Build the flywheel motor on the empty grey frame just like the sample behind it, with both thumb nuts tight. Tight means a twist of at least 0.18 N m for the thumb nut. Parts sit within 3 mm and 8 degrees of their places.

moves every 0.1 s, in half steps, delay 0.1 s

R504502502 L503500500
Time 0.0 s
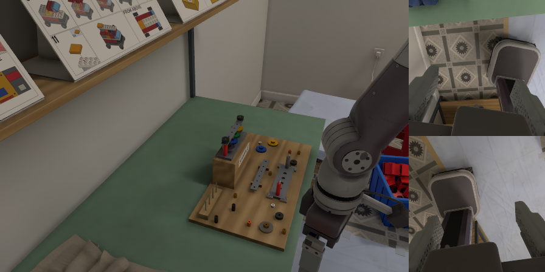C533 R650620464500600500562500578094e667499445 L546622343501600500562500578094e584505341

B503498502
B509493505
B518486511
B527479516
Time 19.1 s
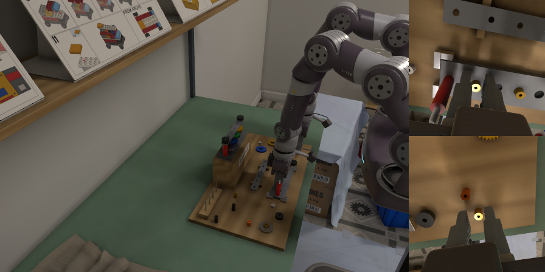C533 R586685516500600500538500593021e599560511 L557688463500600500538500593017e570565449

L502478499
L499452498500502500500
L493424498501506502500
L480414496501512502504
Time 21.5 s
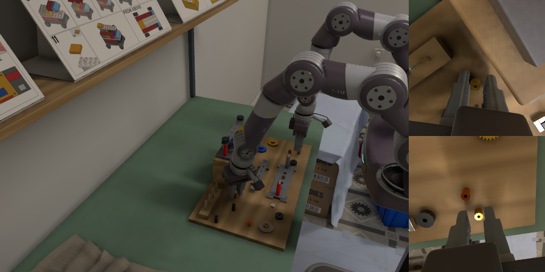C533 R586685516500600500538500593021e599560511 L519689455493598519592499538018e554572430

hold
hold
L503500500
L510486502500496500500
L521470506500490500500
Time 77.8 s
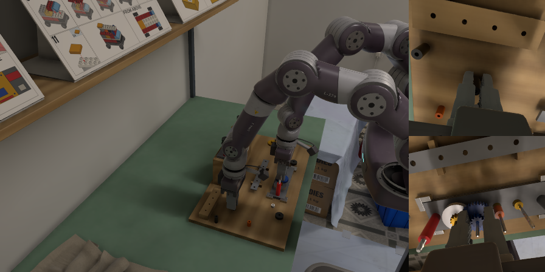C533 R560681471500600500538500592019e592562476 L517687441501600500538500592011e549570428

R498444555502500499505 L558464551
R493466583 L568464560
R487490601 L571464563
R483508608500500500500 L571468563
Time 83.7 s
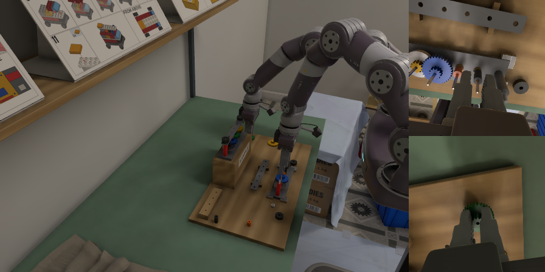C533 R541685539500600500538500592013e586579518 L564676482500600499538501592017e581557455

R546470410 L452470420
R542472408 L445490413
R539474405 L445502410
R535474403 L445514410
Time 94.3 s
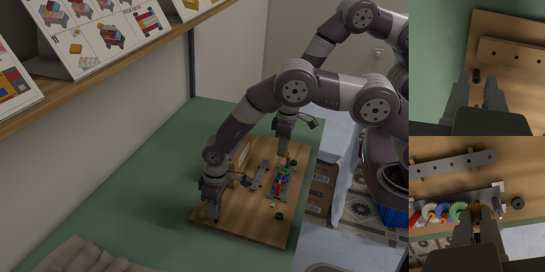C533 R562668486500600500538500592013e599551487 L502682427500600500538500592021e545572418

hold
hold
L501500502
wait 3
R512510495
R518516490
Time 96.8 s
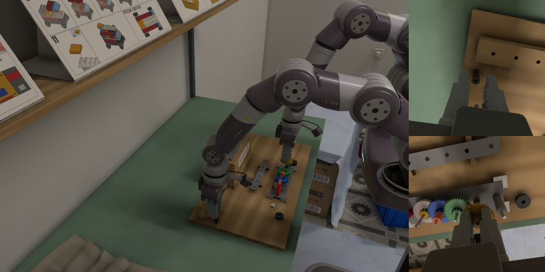C533 R566674484500600500538500593013e597554485 L502683427500600500538500592021e545572418

R502534499 L500524500
R502530499 L500518500
R502514499
R503504500 L503502500
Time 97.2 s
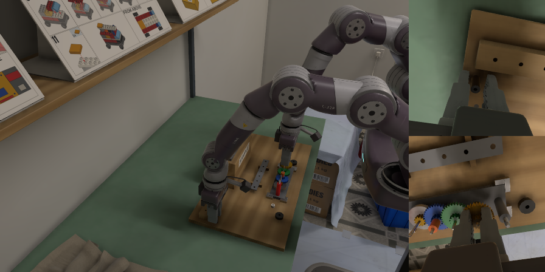C533 R566679484500600500538500592013e595558485 L502688427500600500538500592021e543576418

R503502500 L503502500
hold
R503502500500500500510 L502502499500500500479
R503500500500500500506
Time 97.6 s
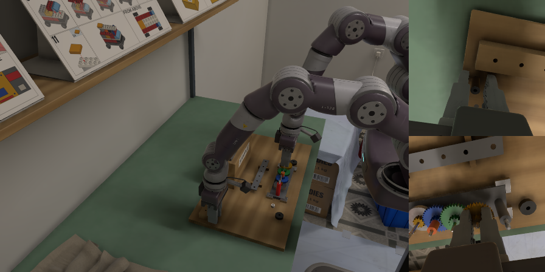C533 R566679484500600500538500593013e594559485 L502688427500600500538500592021e543576418

L503500500
hold
R500498500 L504498502
R503478503 L511488506
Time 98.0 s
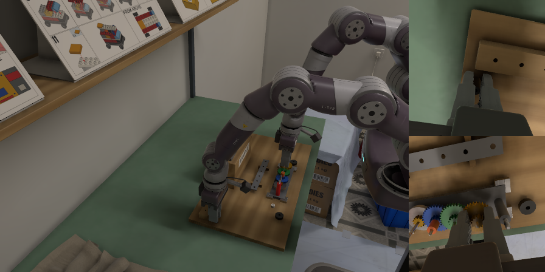C533 R566679484500600500538500593019e595558485 L502688427500600500538500592011e543576418

R509456511500500500516 L524474516
R529450539 L548464530
R548458567 L567462543
R557476583 L573464550
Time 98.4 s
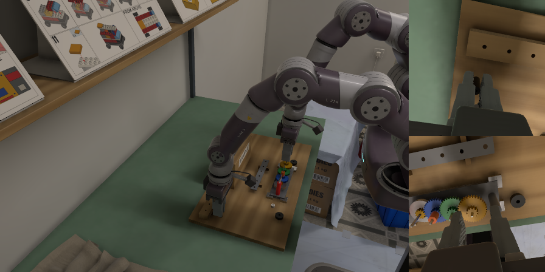C533 R568671488500600500538500593035e600552488 L507683431500600500538500592011e547570420

R558490585 L577466552
R546498568 L580468552
R534502548 L580470552
R520504525 L580472552
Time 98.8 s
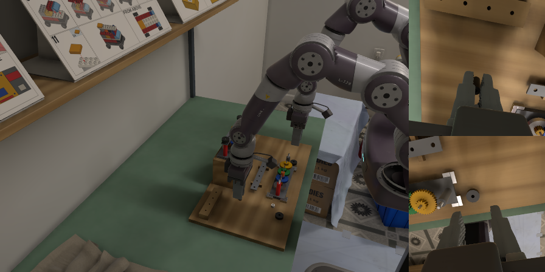C533 R579668504500600499538501593035e607547498 L523676441499600499538501592011e556559427

L583474552
Re502500499 L584474554e547464536
L581478554
L577482552
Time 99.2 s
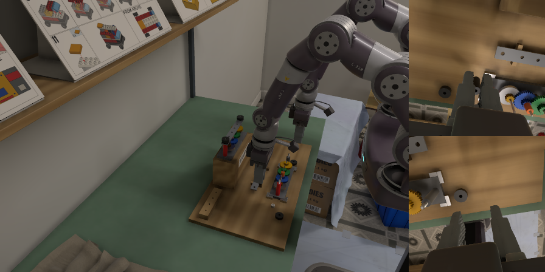C533 R582668507500600500538500593035e608547500 L540669452499600499538501592011e567551434

L572490546
L554498535
L537506524
L519508513
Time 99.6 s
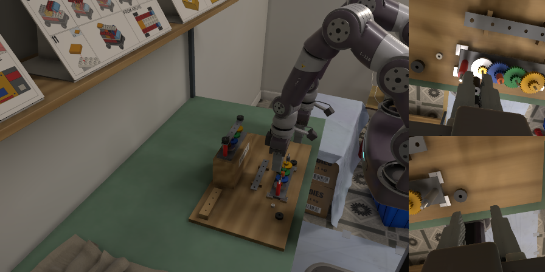C533 R582668507500600500538500593035e608547500 L554667462499600499538501592011e576548440

hold
hold
hold
hold
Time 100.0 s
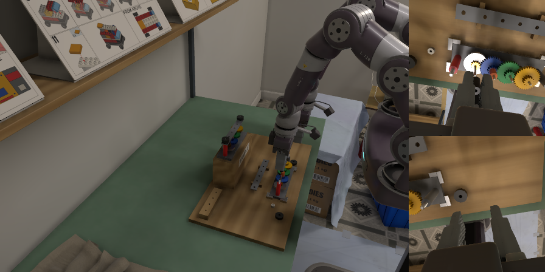C533 R582668507500600500538500593035e608547500 L556667464500600499538500592011e577548442

L503512497
L506520498
L504518499
L502514499
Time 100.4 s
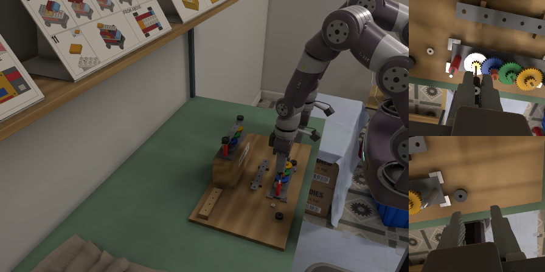C533 R582668507500600500538500593035e608547500 L556669463500600499538501592011e576549442

L502514499
L502514499
hold
hold
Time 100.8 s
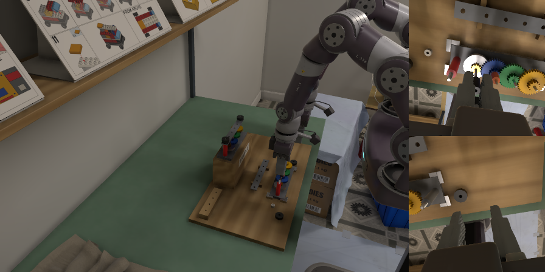C533 R582668507500600500538500593035e608547500 L557672463500600499538501592011e575551444

hold
L500514500
L500528500
R500502500 L502534499
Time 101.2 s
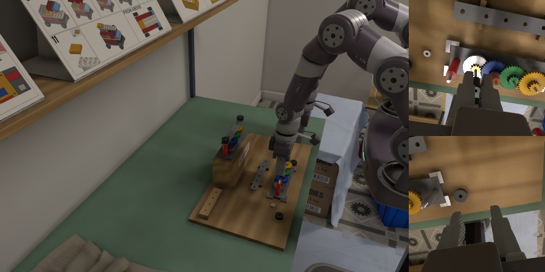C533 R582668507500600500538500593035e608547500 L557673463500600499538500592011e575552444

L502532499
L502522499
L500512500500500500510
L500506500500500500506
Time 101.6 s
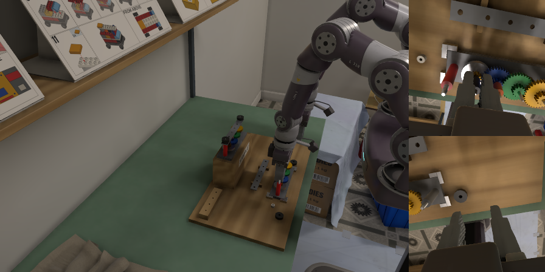C533 R581668507500600500538500593035e608547500 L557679463500600499538501592011e573557446

hold
hold
L502498499
L502482499
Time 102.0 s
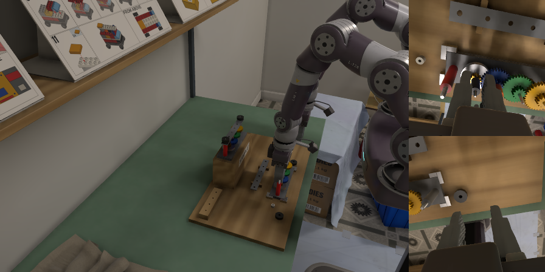C533 R582668507500600500538500593035e608547500 L556680463500600499538501592017e573558447

L500462494500500500504
L494446478
L484440458
L474454437500500500500
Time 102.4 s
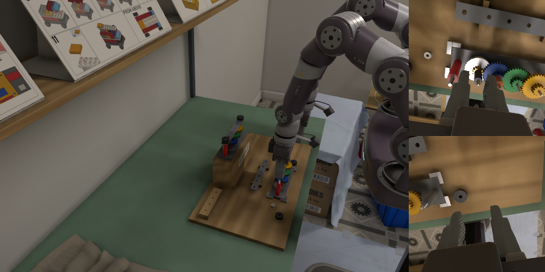C533 R582668507500600500538500593035e608547500 L556672462500600500538500592021e575551443

L468480427
L472524434
L479562449
L488582468
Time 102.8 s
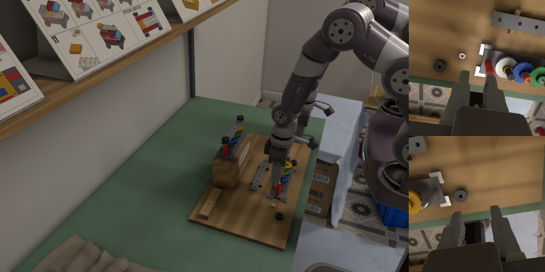C533 R582668507500600500538500593035e608547500 L551667450500600500538500592021e572547433

L493582482
L498566491
L502546496
L502524499
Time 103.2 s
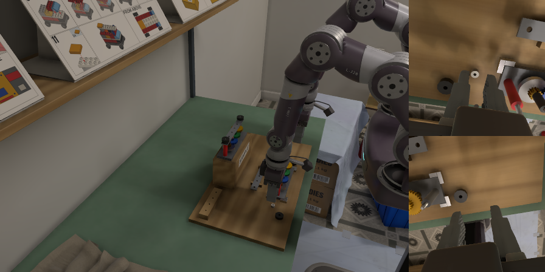C533 R581668507500600500538500593035e608547500 L548684444501600500538500592021e562559435

hold
hold
hold
L500512500
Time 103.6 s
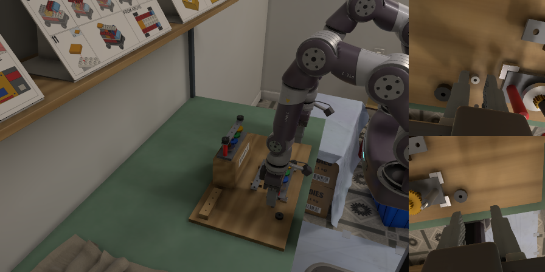C533 R581668507500600500538500593035e608547500 L548686444500600500538500592021e561562436

L500520500
L502520499
L502516499
L502512499
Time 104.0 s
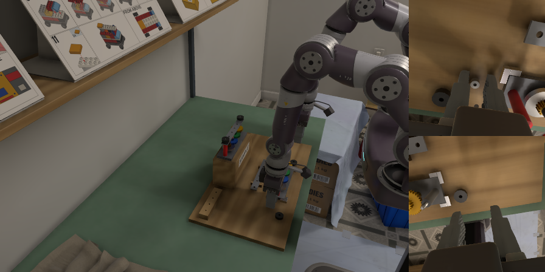C533 R581668507500600500538500593035e608547500 L548689444500600500538500592021e560564436

L502508499
hold
hold
L500502500500500500479
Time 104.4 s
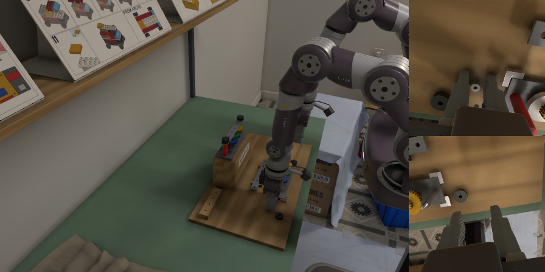C533 R581668507500600500538500593035e608547500 L548691444500600500538500592021e560566437

hold
hold
hold
L502496499
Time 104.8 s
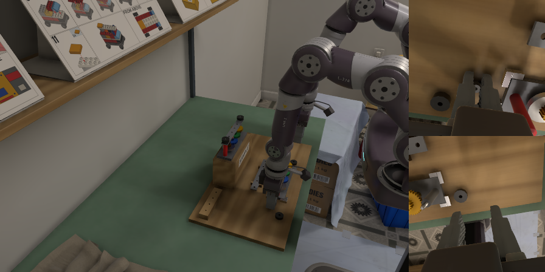C533 R581668507500600500538500593035e608547500 L548691444500600500538500592010e560566437

L503478500
L503454503
L507428508
L510412518
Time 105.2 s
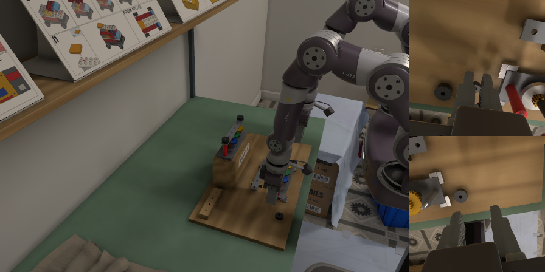C533 R581668507500600500538500593035e608547500 L548684444500600500538500592010e562561436

L517414541
L527428561
L534454582
L539482593
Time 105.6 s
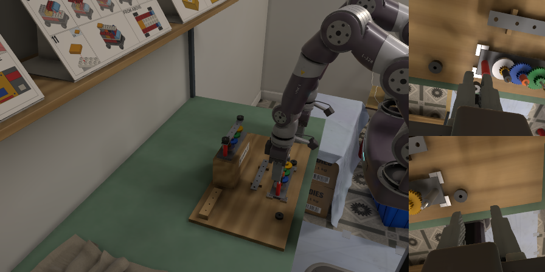C533 R582668507500600500538500593035e608547500 L552667454499600499538501592010e573547435

L540508595
L537522588
L529524567
L520522547
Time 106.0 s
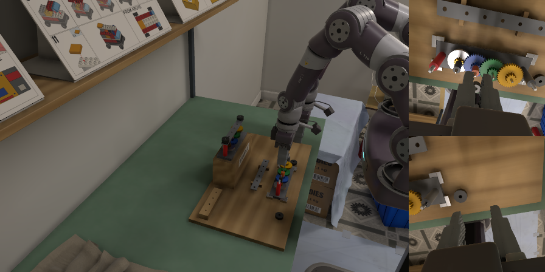C533 R582668507500600500538500593035e608547500 L560668472500600498538502592010e580550446

L511514525
hold
hold
hold
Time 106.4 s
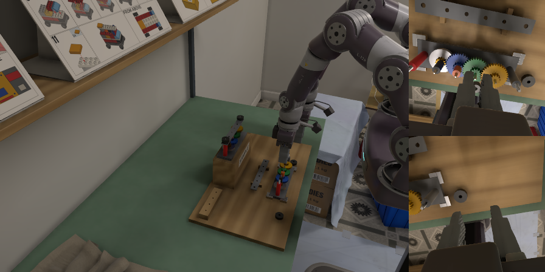C533 R582668507500600500538500593035e608547500 L561670477500600499538501592010e581553450

hold
L503512497
L506522498501500502500
L504522499
L502516499
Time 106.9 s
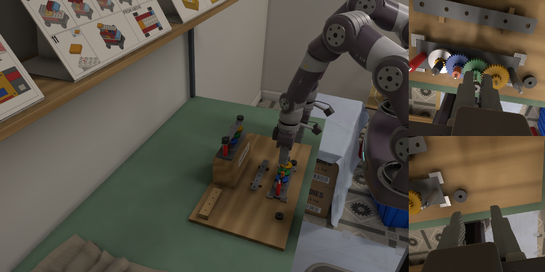C533 R582668507500600500538500593035e608547500 L562672477500600500538500592010e580554451

L502512499
L502512499
L502510499
hold
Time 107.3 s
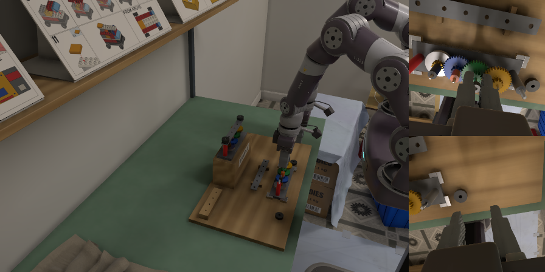C533 R582668507500600500538500593035e608547500 L562675477500600500538500592010e580556452

hold
hold
L500510500
L500520500
L500518500
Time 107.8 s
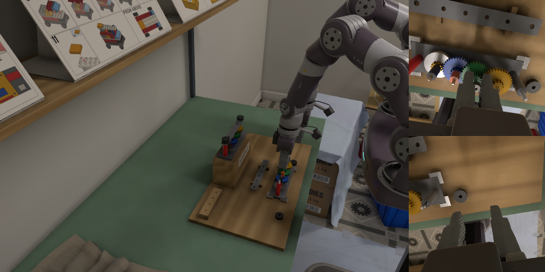C533 R582668507500600500538500593035e608547500 L562676477500600500538500592010e579557452

L500510500500500500510
L502506499500500500507
hold
hold
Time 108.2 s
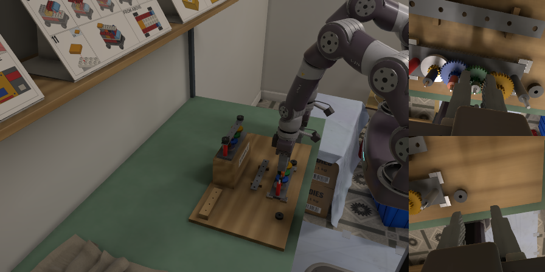C533 R582668507500600500538500593035e608547500 L562679477500600500538500592018e579559453

R502502499500498500500 L500496500500502500500
R499502496500482500500 L497478500500510500500
R498506491500462500500 L492462499500524500516
R495520486500436500500 L479460503500554500500
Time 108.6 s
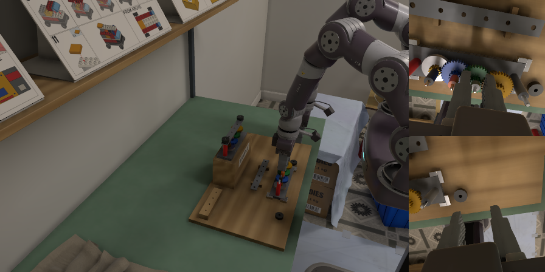C533 R581668507500600500533500594035e608547499 L561677477500600500541500591017e579557452

R494536484500418500500 L468468506500582500500
R493546482500408500500 L461486507498594501500
R493550482500406500500 L460502509498598501500
R496550483500410500500 L461516507497600500500
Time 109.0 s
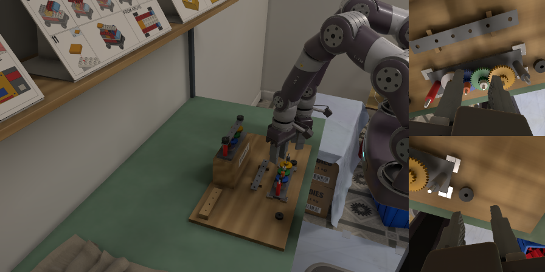C533 R580674504501600500478500598035e603552498 L555670478500600500581500558033e578554449

R494548484500416503500 L461528507500600500500
R497538487500434503500 L461544507500596500500
R498526491500456500500 L466554506500586500500
R499514496500476500500 L477554504500558503500
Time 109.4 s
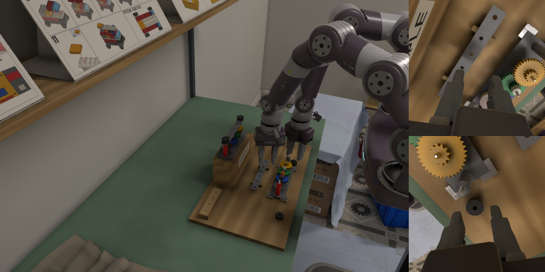C533 R579684501500600500427500569035e597560497 L547676480501600500600499490033e572561451

L489546502500530503500
L497526500501512502500
L502510499
hold
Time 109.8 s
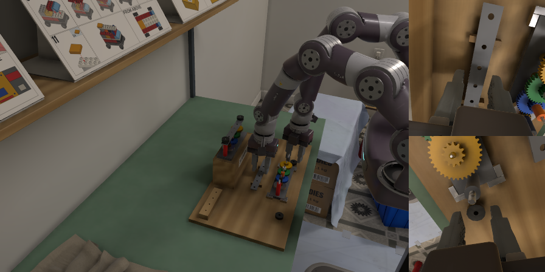C533 R579685500500600500420500560035e596561497 L543684481501600499592499462033e568569453

R502502499
hold
hold
L502510499
L502518499
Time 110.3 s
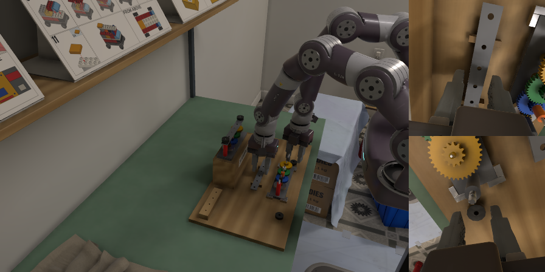C533 R579686500500600500420500561035e596561497 L543685481500600500592500462033e568569453

L502522499
L502520499
L502514499
L502508499
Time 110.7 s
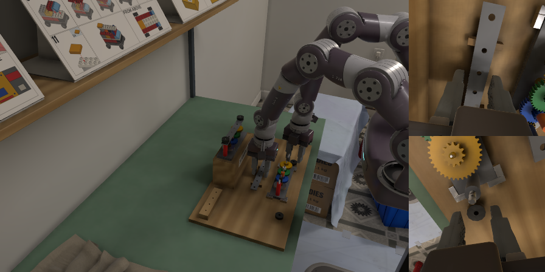C533 R579686500500600500420500561035e596561497 L543688480500600499592500462033e567572454

hold
hold
L502502499500500500467
hold
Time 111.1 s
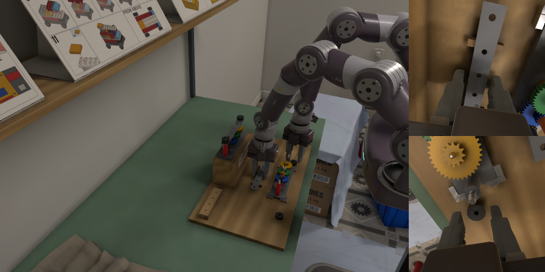C533 R579686500500600500420500561035e596561497 L544689480500600500592500462033e567573454

hold
hold
L500498500
L503482500
L506462498
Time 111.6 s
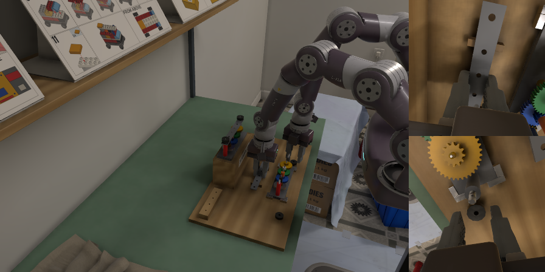C533 R579686500500600500420500561035e596561497 L543689480500600500593500462021e567573454

L519442491
L535430485
L551438479
L560454474
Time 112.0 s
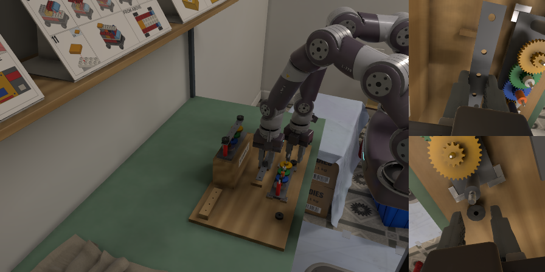C533 R579686500500600500420500561035e596561497 L548676479499600500593501462021e572562451

L553472478
L538486483
L522496489
hold
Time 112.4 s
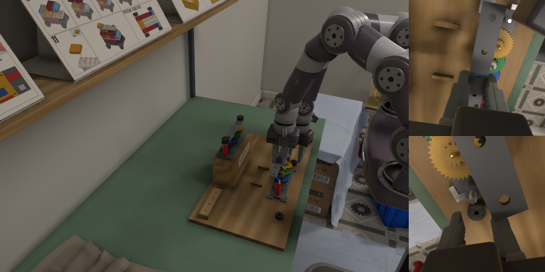C533 R579686500500600500420500561035e596561497 L558670474500600500592500462021e578553448

hold
hold
L510506496
L520508493
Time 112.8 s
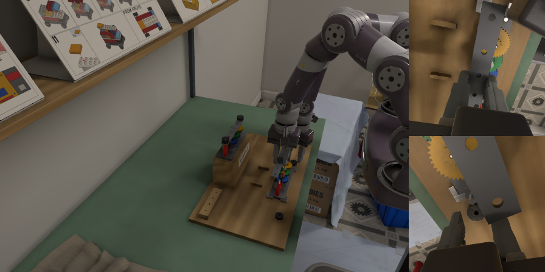C533 R579686500500600500420500561035e596561497 L558670474500600500592500462021e579553448

L522510492
L516510491
L509510495
L504510499
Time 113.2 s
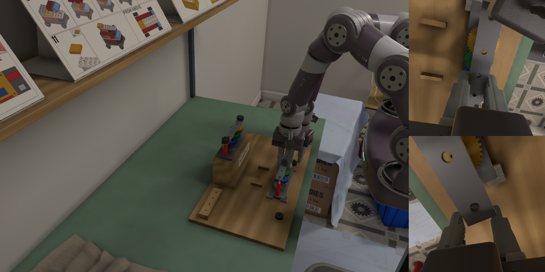C533 R579686500500600500420500561035e596561497 L562672473500600500593500462021e580553448

L501512502
L500512500
hold
L502508499
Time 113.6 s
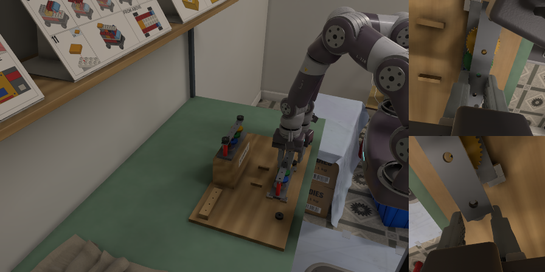C533 R579685500500600500420500561035e596561497 L562674473500600499592499462021e580554449

hold
hold
hold
hold
L500510500
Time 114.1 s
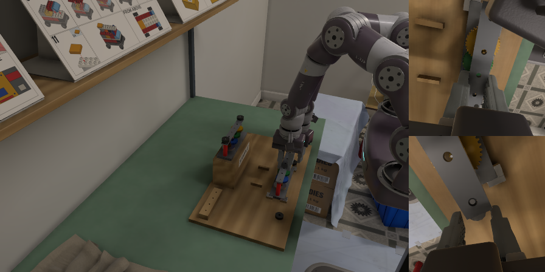C533 R579686500500600500420500561035e596561497 L562674473500600500592500462021e579555450

L500520500
L500518500
L502510499
L502504499
